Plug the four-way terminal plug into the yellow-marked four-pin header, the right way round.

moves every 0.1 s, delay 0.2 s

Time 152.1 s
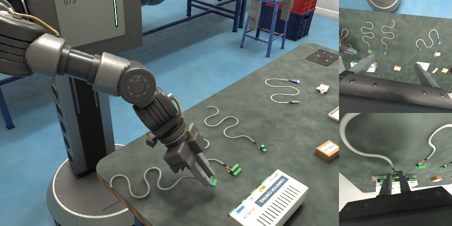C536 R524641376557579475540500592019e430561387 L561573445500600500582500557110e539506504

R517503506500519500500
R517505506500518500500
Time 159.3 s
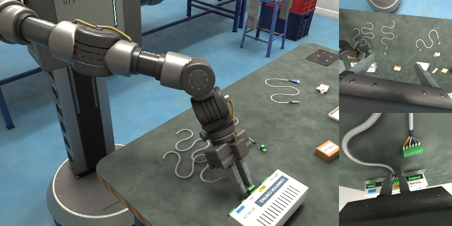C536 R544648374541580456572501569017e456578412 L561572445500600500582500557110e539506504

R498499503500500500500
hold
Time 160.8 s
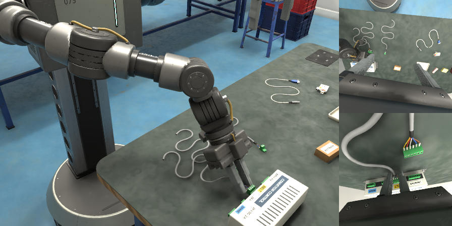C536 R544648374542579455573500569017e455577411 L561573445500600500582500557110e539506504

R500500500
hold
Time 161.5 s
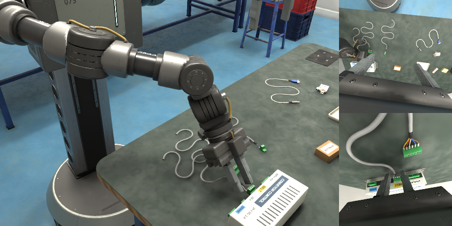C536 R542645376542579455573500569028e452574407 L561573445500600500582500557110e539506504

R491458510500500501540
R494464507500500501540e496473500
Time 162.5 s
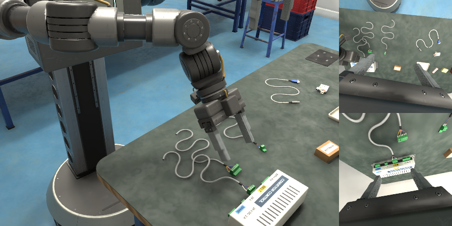C536 R537623381542579455573501569080e449559405 L561573445500600500582500557110e539506504

hold
hold
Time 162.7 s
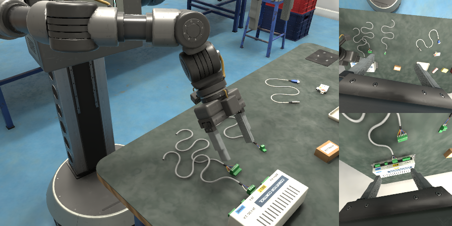C536 R537623381542579455573501569080e449559405 L561573445500600500582500557110e539506504

hold
hold
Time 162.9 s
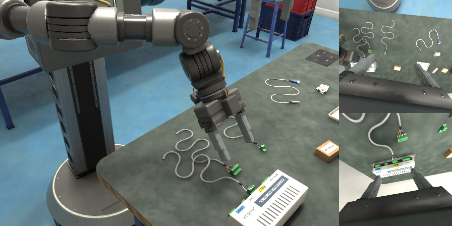C536 R537623381542579455573501569080e449559405 L561573445500600500582500557110e539506504

hold
hold
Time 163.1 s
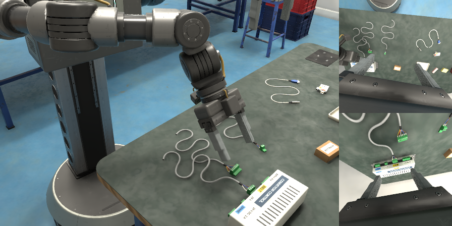C536 R538623381542579455573501569080e449559405 L561573445500600500582500557110e539506504

done
